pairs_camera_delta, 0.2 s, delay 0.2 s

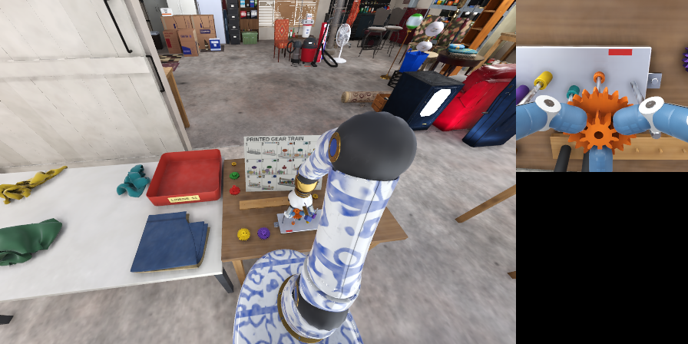R 162 173 739, 0 68 74, -92 -29 26, 24, tips 0 -21 132, 16 9 131, -18 9 132. Base. Camera 779, 0 -68 -73

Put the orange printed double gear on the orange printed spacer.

position x=+1 y=+3 z=+3 rotation rx=-0.7 ry=+1.0 rz=-0.9 grip=-15 thumb thumb_x=+0 thumb_y=+7 thumb_z=-4 index index_x=-9 index_y=-4 index_z=-5 middle middle_x=+8 middle_y=-6 middle_z=-5 | base forward=+0 left=+0 turn_left=+0.0
